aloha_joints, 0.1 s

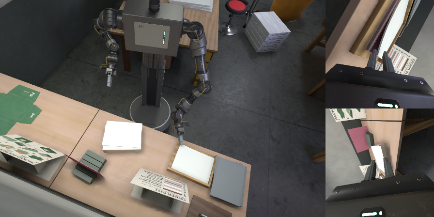R joints -50 30 -24 134 35 -19 -83, 258 -299 207, 87 0 -50, -50 0 -87, 22. L joints 30 26 -89 66 46 -46 -17, 597 299 66, 85 26 -46, 42 20 89, 18. Torso joints 939. Base. Camera 1125 110 1386, -52 1 -85, -10 99 8
[0.528, 0.462, -1.560, 1.149, 0.809, -0.810, -0.296, 0.16, -0.881, 0.525, -0.425, 2.330, 0.612, -0.325, -1.442, 0.20, 0.939, 0.000, 0.000, 0.000]

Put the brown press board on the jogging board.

[0.538, 0.500, -1.626, 1.276, 0.922, -0.890, -0.371, 0.16, -0.881, 0.525, -0.425, 2.332, 0.612, -0.326, -1.443, 0.20, 0.938, 0.000, 0.000, 0.000]
